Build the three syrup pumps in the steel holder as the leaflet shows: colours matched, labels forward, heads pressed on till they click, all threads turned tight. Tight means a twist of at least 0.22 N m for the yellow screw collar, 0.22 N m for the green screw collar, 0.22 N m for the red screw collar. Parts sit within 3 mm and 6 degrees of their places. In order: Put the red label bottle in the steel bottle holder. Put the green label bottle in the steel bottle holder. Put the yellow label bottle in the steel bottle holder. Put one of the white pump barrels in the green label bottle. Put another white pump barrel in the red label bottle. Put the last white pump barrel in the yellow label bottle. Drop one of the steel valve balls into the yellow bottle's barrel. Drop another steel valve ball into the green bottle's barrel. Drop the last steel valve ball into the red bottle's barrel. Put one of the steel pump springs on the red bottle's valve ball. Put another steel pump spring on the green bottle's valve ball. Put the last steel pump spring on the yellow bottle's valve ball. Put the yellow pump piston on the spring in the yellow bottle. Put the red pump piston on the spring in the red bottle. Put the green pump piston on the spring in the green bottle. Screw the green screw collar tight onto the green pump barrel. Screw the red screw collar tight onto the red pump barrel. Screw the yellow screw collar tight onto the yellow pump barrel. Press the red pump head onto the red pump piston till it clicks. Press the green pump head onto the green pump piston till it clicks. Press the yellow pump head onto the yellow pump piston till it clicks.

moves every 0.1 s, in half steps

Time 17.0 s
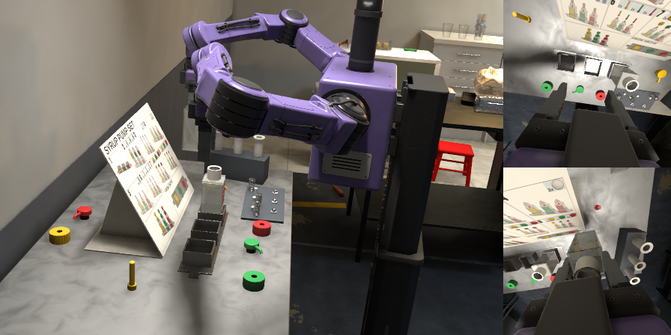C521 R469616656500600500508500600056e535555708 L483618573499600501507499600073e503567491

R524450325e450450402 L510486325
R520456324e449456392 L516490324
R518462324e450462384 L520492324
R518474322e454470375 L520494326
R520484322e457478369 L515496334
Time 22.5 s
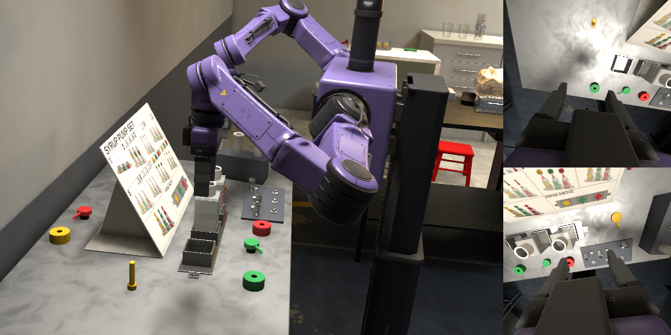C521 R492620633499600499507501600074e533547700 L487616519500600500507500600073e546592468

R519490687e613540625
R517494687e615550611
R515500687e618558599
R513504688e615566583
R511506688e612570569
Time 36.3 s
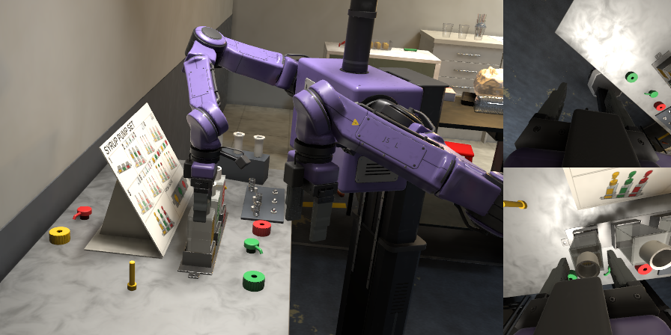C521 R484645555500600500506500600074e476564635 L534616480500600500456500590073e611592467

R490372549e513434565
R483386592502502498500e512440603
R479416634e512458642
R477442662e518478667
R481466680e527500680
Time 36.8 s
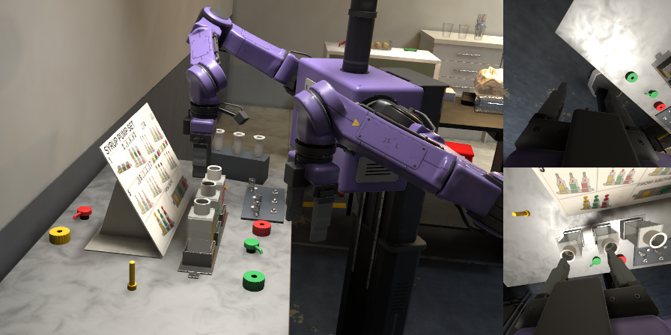C521 R481625572500600499507501600074e478554655 L534616480500600500456500590073e611592467

R483482686e541516687
R489494688502500500500e558534688
R491502687e575550684
R495508689e593568677
R499514689e610586668
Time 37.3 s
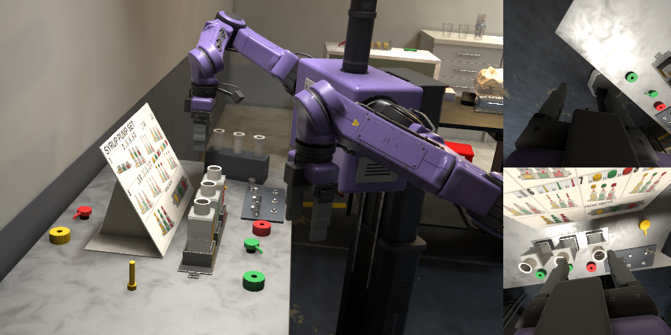C521 R478623608499600499507501600074e489560691 L534616480500600500456500590073e611592467

R503518688e629604654
R507520686
R511522686
R513524686
R515526685
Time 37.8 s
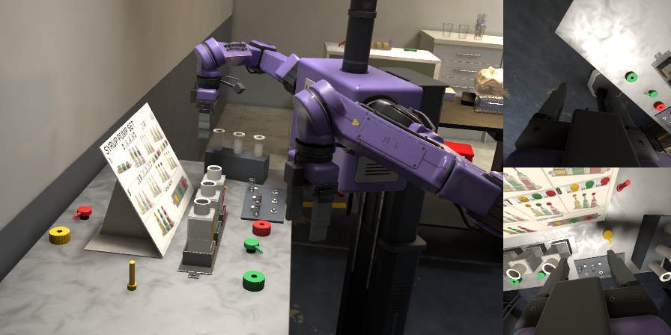C521 R479626644499600499507501600074e518584718 L534616480500600500456500590073e611592467

R517526685
R521526685
R523524687e658568489
R525522687e645536484
R527520680e627506484
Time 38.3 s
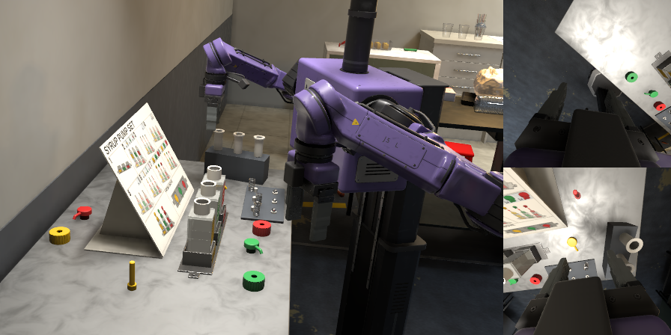C521 R482631679499600499507501600074e550605719 L534616480500600500456500590073e611592467

R524516651e593498484
R519514615e565490489
R512510573e538492493
R505506542
hold
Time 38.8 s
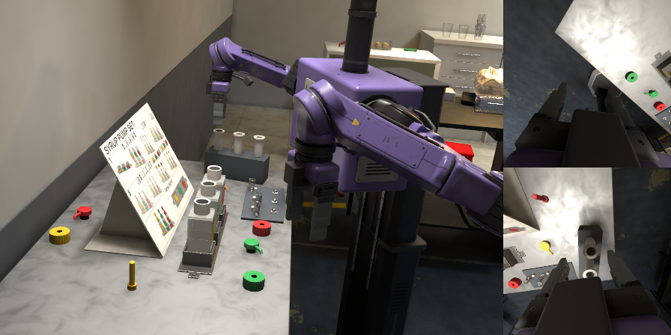C521 R485633701500600500507500600074e563605717 L534616481500600500456500590073e611592467

hold
R500500504500500500500
hold
hold
hold
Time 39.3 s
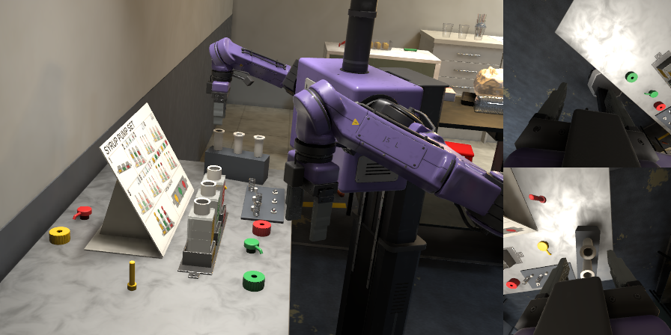C521 R485633702500600500507500600074e564605717 L534616480500600500456500590073e611592467

hold
R502512500500500500480
R502524502
R500540502
R500546504
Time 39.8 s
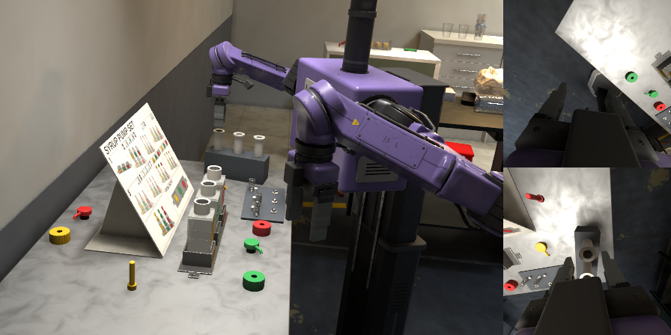C521 R485637702500600500507500600054e564607716 L534616480500600500456500590073e611592467

R500544502e509516491
R500538502e509510493
R500524500e508500497
R500514500
hold
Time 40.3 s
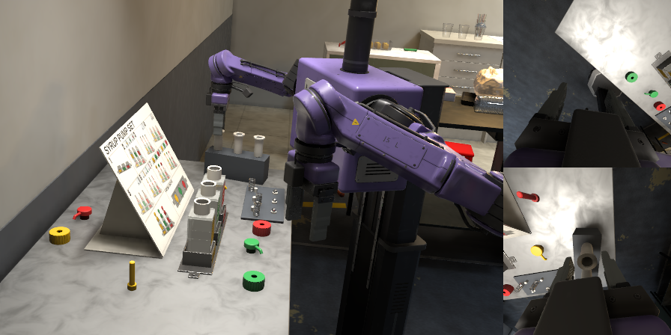C521 R485643703500600500507500600054e566609715 L534616480500600500456500590073e611592467

hold
R500500500
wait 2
R500500500500500500460
R500500500500500500460
R500500500500500500463
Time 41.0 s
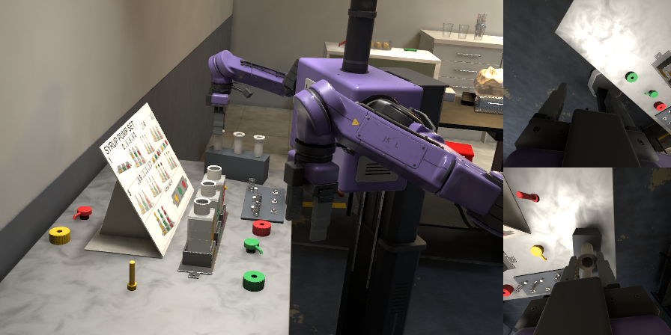C521 R485643703500600500507500600035e566609715 L534616480500600500456500590073e611592467

hold
R500488500
R500464500
R500426500
R500384500
R500360496e474412528
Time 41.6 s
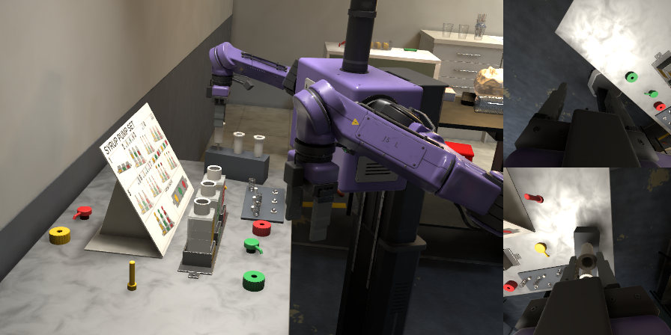C521 R485634703500600500507500600035e565603717 L534616481500600500456500590073e611592467

R499358488e468410525
R494380456500496498500
R489412409500492498500
R485440363500488498500
R482456333500486500500
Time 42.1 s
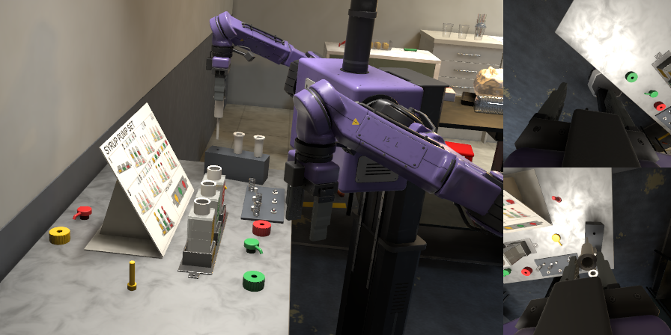C521 R484612692500600501504499600035e557587722 L534616481500600500456500590073e611592467

R485464321500484500500
R491468316498484500500
R497468316498484498500
R501466315498484498500
R505464315498484500500
